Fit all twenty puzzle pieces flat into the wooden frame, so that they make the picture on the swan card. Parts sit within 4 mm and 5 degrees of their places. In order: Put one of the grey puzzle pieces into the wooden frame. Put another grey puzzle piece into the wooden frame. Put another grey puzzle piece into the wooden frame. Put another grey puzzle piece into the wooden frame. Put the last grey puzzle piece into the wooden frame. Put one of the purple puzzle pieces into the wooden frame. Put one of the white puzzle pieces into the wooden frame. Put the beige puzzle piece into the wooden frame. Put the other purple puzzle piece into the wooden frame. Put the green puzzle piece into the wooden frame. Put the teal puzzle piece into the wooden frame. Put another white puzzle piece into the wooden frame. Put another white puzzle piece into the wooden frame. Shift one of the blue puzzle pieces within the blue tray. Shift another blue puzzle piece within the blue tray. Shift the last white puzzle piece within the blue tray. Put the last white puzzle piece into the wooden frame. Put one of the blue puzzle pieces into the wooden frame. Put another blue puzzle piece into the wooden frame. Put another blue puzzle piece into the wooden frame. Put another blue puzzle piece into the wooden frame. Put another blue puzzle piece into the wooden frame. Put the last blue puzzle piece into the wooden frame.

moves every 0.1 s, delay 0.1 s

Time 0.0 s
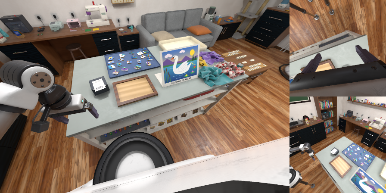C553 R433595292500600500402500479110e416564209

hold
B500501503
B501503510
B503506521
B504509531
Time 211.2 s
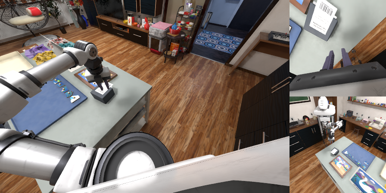C553 R440607346500600500596500527024e409546259

B535459500
B536458500
B536457500
B537456500
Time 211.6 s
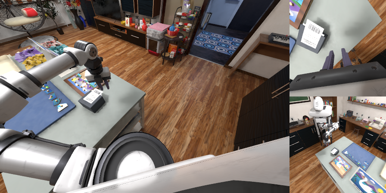C553 R439607346500600500596500527024e411546261

B538456500
B539455499
B539455499
B539455500
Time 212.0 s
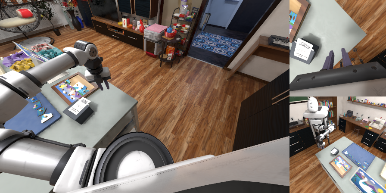C553 R439607346500600500596500527024e411546261

B538455500
B538454500
B538455500
B538456500
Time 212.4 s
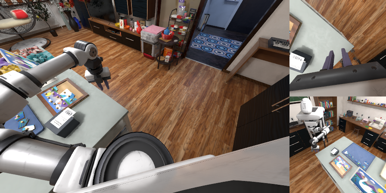C553 R439607346500600500596500527024e411546261

B538456500
B537457500
B536458500
B534459500
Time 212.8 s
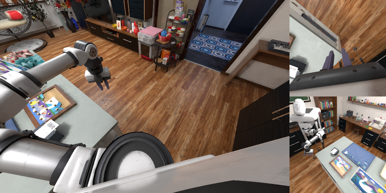C553 R439607346500600500596500527024e411546261

B533461500
B532463500
B531464500
B530465500
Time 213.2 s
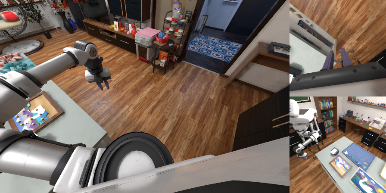C553 R439607346500600500596500527024e411546261

B528467500
B526470500
B524472500
B522474500
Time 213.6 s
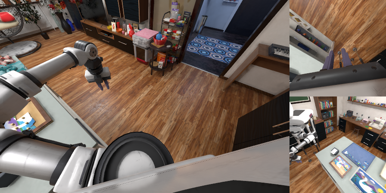C553 R439607346500600500596500527024e411546261

B520476500
B518479500
B516481500
B514484500
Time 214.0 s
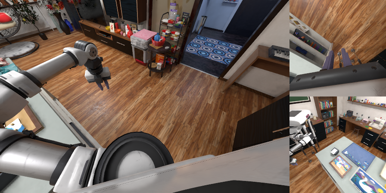C553 R439607346500600500596500527024e411546261

B512486500
B509489500
B507492500
B504495500
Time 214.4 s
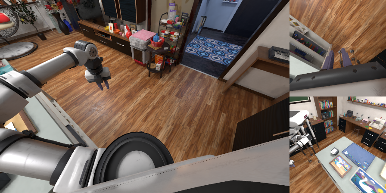C553 R439607346500600500596500527024e411546261

B502498500
B501498501
B503496505
B506493510
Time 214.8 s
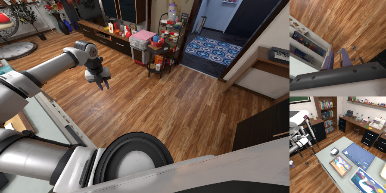C553 R440607346500600500596500527024e411546262

B509490516
B511487521
B514485526
B516482530
